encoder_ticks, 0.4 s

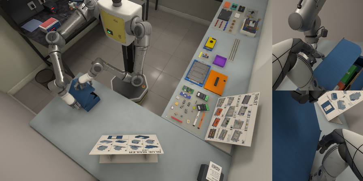R joints 74 26 -85 65 109 -39 -41, 713 15 55, 0 0 -100, 16 99 0, 64, tips 12 10 134, 26 91 135, 7 91 135, -11 43 71. L joints 25 16 -40 123 5 -83 31, 579 24 176, 23 -10 -97, -88 41 -25, 84, tips 10 -1 133, 26 -101 136, 7 -101 135, -11 -43 71. Torso joints 809. Base. Camera 786 677 1092, -40 -28 -87, -58 82 0
2886,2338,1076,2789,3288,1599,1580,64,12,10,134,26,91,135,7,91,135,-11,43,71,2327,2228,1591,3453,2100,1106,2404,84,10,-1,133,26,-101,136,7,-101,135,-11,-43,71,809,0,0,2048

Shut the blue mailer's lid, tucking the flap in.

2885,2337,1078,2786,3289,1597,1577,65,12,10,134,26,90,135,7,91,135,-11,44,71,2303,2229,1582,3409,2083,1170,2399,84,10,0,134,26,-100,136,7,-101,135,-11,-43,71,809,0,0,2048
